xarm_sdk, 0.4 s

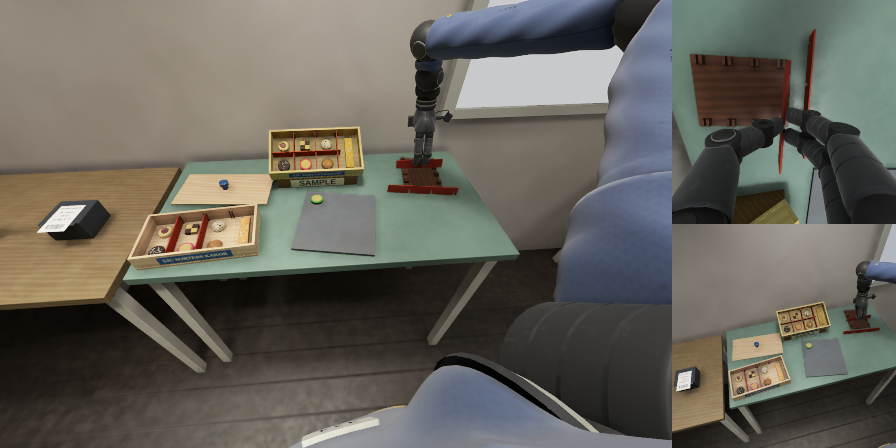R 750 -648 112, -11 -6 -99, -86 51 6, 0, tips 0 -11 175, 15 9 177, -15 9 178. Base. Camera 129 -42 633, 63 -29 -72, -42 -91 0
arm.set_servo_cartesian([750.0, -648.2, 111.9, 176.5, -6.2, -120.1])
arm.set_gripper_position(0)
arm.move_thumb(0.0, -11.1, 175.4)
arm.move_index(15.2, 9.2, 177.3)
arm.move_middle(-15.2, 8.8, 177.7)
base.move(0.0, 0.0, 0.0)

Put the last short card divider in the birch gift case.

arm.set_servo_cartesian([738.8, -544.3, 112.0, 175.7, -6.0, -120.5])
arm.set_gripper_position(2)
arm.move_thumb(0.0, 1.4, 169.7)
arm.move_index(15.2, -0.5, 173.4)
arm.move_middle(-15.2, -0.6, 173.3)
